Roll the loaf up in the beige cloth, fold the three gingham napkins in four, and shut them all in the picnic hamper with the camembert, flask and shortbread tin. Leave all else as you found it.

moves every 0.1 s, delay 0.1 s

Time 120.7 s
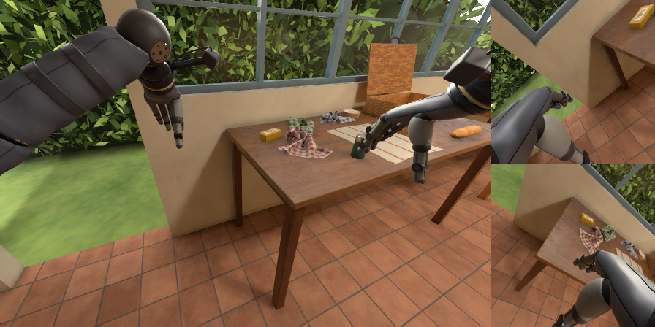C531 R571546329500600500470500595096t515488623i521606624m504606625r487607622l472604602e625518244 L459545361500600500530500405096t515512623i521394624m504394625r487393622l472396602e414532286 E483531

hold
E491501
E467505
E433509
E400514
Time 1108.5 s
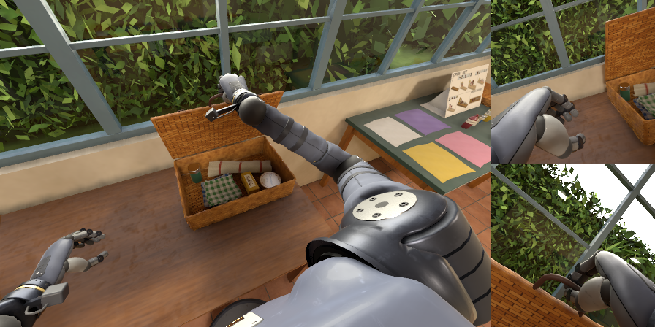C548 R482581402472569567473427563000t516540624i522550624m506546623r490543556l478542551e572598329 L406628291521585548547534419030t515476624i521430626m504431625r487430622l473428609e377574177 E465548

R501499494
R503501490e507498499
R505502487499500500500
R505504485
R506505483499500500500
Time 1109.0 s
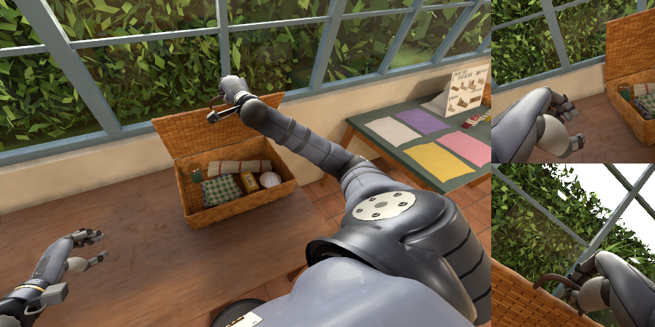C548 R483582400473569567473427563000t516540624i523550624m506546623r490543556l478542551e575598329 L406628291521585548547534419030t515476624i521430626m504431625r487430622l473428609e377574177 E465548

R507506481499500499500
R507508480499500499500
R508509479
R508510478499500500500
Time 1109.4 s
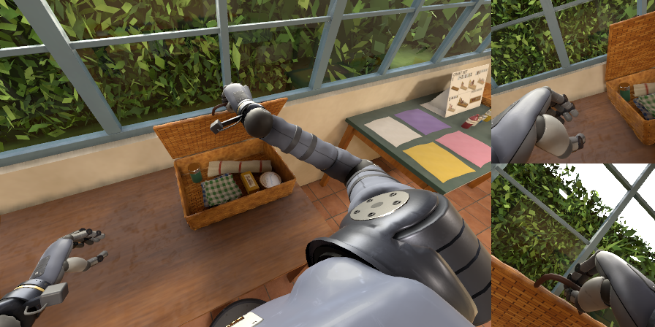C548 R486585394473570566473428564000t516540624i523550624m506546623r490543556l478542551e579599325 L406628291521585548547534419030t515476624i521430626m504431625r487430622l473428609e377574177 E465548

R508511479498500499500
R508512480
R507512480
R507513480499500500500e512500490
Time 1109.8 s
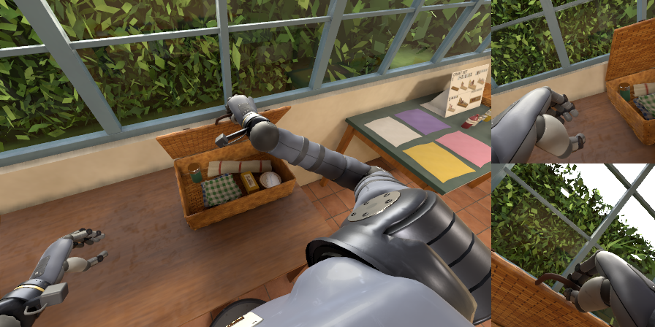C548 R490591384473571565472430566000t516540624i523550624m506546623r490543556l478542551e585600321 L406628291521585548547534419030t515476624i521430626m504431625r487430622l473428609e377574177 E465548

R507513481
R507514481499500499500
R507515481499500499500
R507515482498500499500
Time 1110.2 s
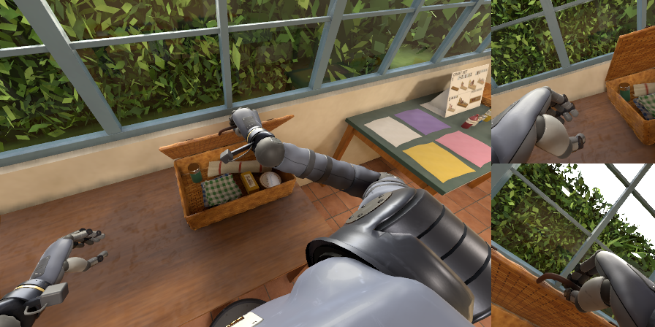C548 R493598377474572564472431566000t516540624i523550624m506546623r490543556l478542551e590601316 L406628291521585548547534419030t515476624i521430626m504431625r487430622l473428609e377574177 E465548

R507515482
R506516483
R506517483499500500500
R506517483
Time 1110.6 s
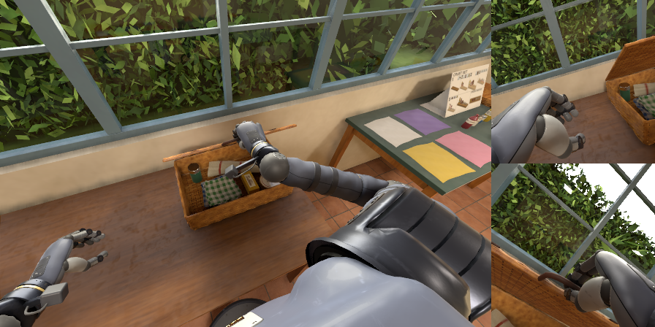C548 R496605370474573563472432568000t516540624i523551624m506546623r490543556l478542551e594602310 L406628291521585548547534419030t515476624i521430626m504431625r487430622l473428609e377574177 E465548

R506517484499500499500e509499489
R506518485499500499500i499495498m499496498
R505518486499500499500
R505519486t500511496
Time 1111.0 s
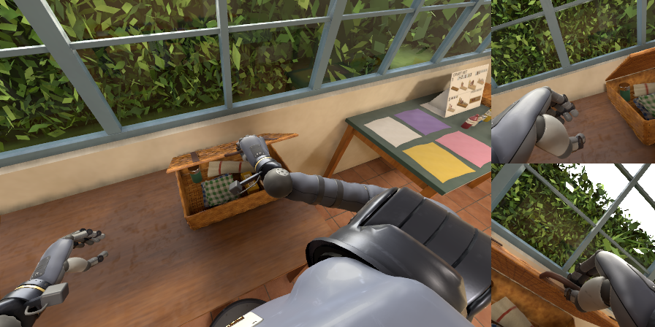C548 R498612364475574562471433568000t516540624i523551624m506546623r490543556l478542551e598603305 L406628291521585548547534419030t515476624i521430626m504431625r487430622l473428609e377574177 E465548

R505519486499500500500
R505520487
R505520487499500499500
R505521487499500499500e505502490
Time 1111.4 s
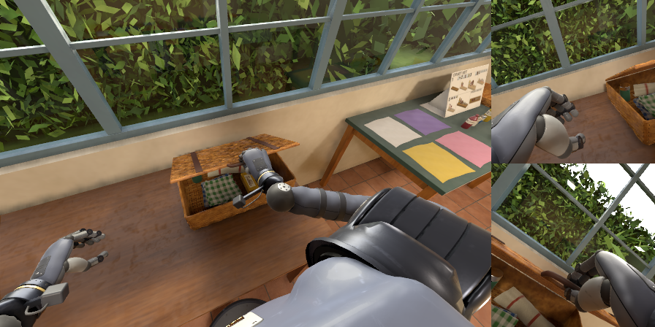C548 R500622358475575561471434569000t516540624i523551624m505546623r490543556l478542551e600605299 L406628291521585548547534419030t515476624i521430626m504431625r487430622l473428609e377574177 E465548

R504520488
R504520489i499494498
R504521490
R504522490
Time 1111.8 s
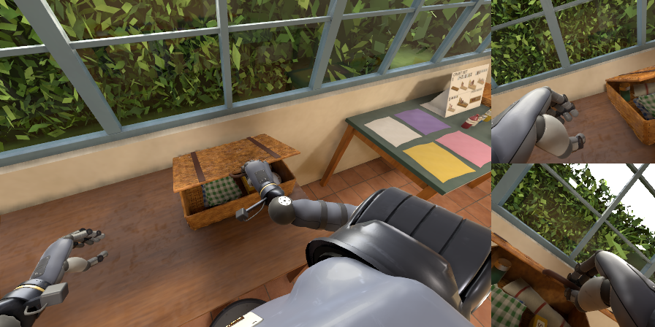C548 R502631354475576561471434570000t516540624i523551624m505546623r490543556l478542551e602606293 L406628291521585548547534419030t515476624i521430626m504431625r487430622l473428609e377574177 E465548

R503522491
R503521492
R503520492499500500500e500502493
R503521493
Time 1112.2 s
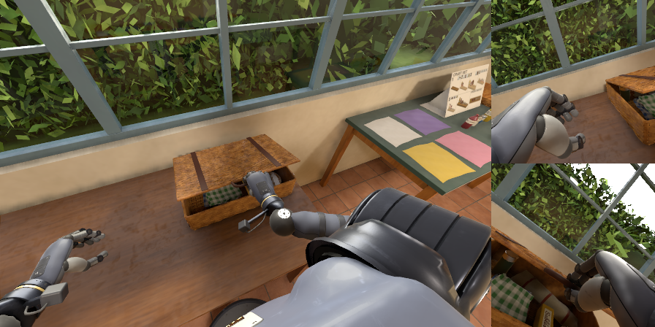C548 R503639351475575561471434570000t516540624i523551625m505546623r490543556l478542551e602609288 L406628291521585548547534419030t515476624i521430626m504431625r487430622l473428609e377574177 E465548

R502520494
R502519494
R502517495
R502516496
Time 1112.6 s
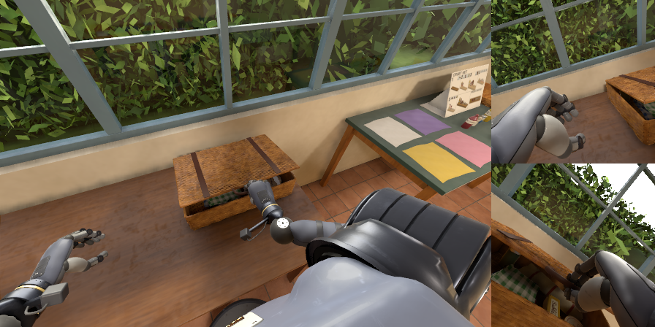C548 R504648349475576560471435570000t516541624i523551625m505546623r490543556l478542551e601611285 L406628291521585548547534419030t515476624i521430626m504431625r487430622l473428609e377574177 E465548

R502514496i498493497
R501511497
R501508497
R501504498
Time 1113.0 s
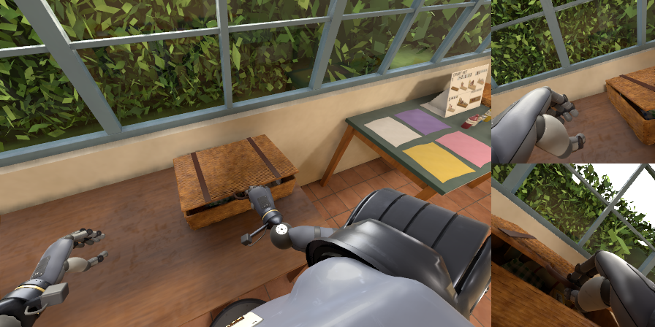C548 R505656347475576560471435570000t516541624i523551625m505546623r490543556l478542551e600613282 L406628291521585548547534419030t515476624i521430626m504431625r487430622l473428609e377574177 E465548

hold
hold
R501503498
R501508498
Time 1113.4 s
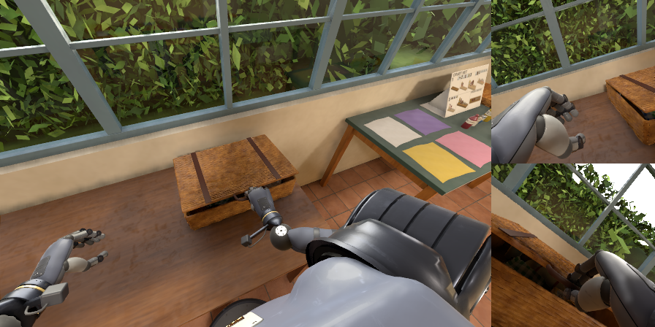C548 R505657347475576560471435570000t516541624i523551625m505546623r490543556l478542551e600613282 L406628291521585548547534419030t515476624i521430626m504431625r487430622l473428609e377574177 E465548

R501510497
R501510497
R501510498
R501510498e498501502
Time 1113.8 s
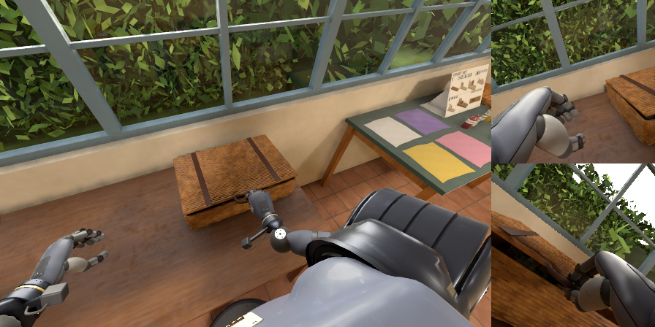C548 R505662347475576560471435570000t516541624i523551625m505546623r490543556l478542551e599614280 L406628291521585548547534419030t515476624i521430626m504431625r487430622l473428609e377574177 E465548

R501509498
R501508498
R501507498499500499500
R501506499
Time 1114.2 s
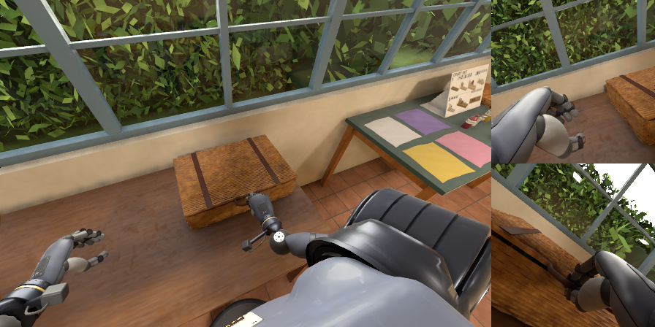C548 R505666346475576560471435571000t516541623i523551625m505546623r490543556l478542551e597615280 L406628291521585548547534419030t515476624i521430626m504431625r487430622l473428609e377574177 E465548

R501504499
R501503498
hold
R501502499
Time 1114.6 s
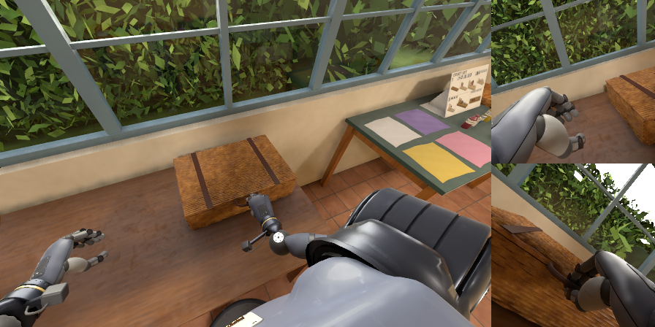C548 R505667347476577560471436571000t516541623i523552625m505546623r490543556l478542551e597616280 L406628291521585548547534419030t515476624i521430626m504431625r487430622l473428609e377574177 E465548

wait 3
Rt500505498i499496499m500498499
Rt500499500i500499500m500499500
Rt500498500i500501500m500501500
Rt500497500i500502499m500503500
R500500499t500497500i500503499m500504500
Rt499492500i500508500m500513501r500499502l500499501
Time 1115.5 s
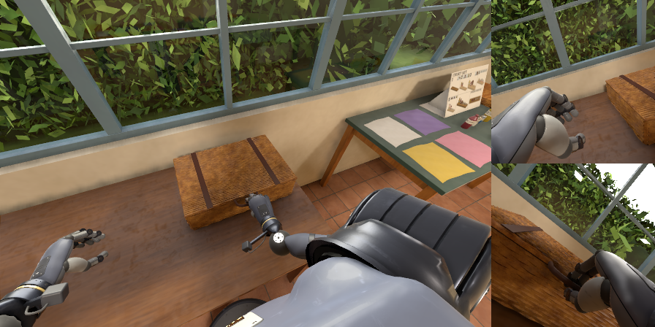C548 R506668346476577559471436571000t516539623i523554625m505547624r490543556l478542551e597616281 L406628291521585548547534419030t515476624i521430626m504431625r487430622l473428609e377574177 E465548

Rt499489501i501513500m500517501r500496504l501497503
Ri500510500m501514501r500499505l501498505
Rr500499503l500499503
Rr500501504l500500502
